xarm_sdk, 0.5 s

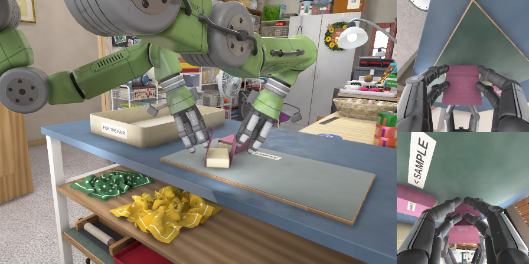R 513 -10 902, -33 26 -91, -61 -79 0, 3, tips 18 -9 147, 18 10 147, -18 10 146, -18 -10 146. L 417 64 904, 33 -26 -91, 62 79 0, 52, tips 18 34 147, 18 -34 146, -18 -34 146, -18 34 146. Base. Camera 15 -522 1117, 54 80 -25, 83 -56 2
right.set_servo_cartesian([512.9, -9.7, 901.5, -179.9, 25.0, -37.6])
right.set_gripper_position(21)
right.move_thumb(18.4, -9.5, 146.6)
right.move_index(18.4, 9.6, 146.5)
right.move_middle(-18.4, 10.0, 146.2)
right.move_ring(-18.4, -9.7, 146.4)
left.set_servo_cartesian([417.1, 64.4, 904.3, -179.8, 24.9, 142.0])
left.set_gripper_position(351)
left.move_thumb(18.5, 34.2, 146.6)
left.move_index(18.4, -33.8, 146.5)
left.move_middle(-18.4, -34.3, 146.3)
left.move_ring(-18.4, 34.0, 146.1)
base.move(0.0, 0.0, 0.0)

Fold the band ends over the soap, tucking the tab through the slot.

right.set_servo_cartesian([511.3, -9.7, 902.1, -179.9, 25.0, -37.6])
right.set_gripper_position(25)
right.move_thumb(18.4, -9.7, 146.7)
right.move_index(18.4, 9.7, 146.4)
right.move_middle(-18.4, 10.3, 146.3)
right.move_ring(-18.4, -9.9, 146.5)
left.set_servo_cartesian([426.7, 57.5, 895.8, -179.8, 25.0, 142.0])
left.move_thumb(18.5, 34.4, 146.6)
left.move_index(18.4, -33.7, 146.6)
left.move_middle(-18.4, -33.5, 146.5)
left.move_ring(-18.4, 33.3, 146.4)
base.move(0.1, 0.0, 0.0)
